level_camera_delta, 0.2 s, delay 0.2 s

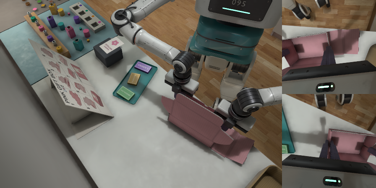R 131 842 505, 4 100 -3, 78 -4 -62, 10. L 287 846 367, -8 100 5, 78 9 -62, 0. Base. Camera 910, -4 84 55, 100 5 0

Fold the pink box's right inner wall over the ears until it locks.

R498496500498501498496 L502507501501500499500 B500500500
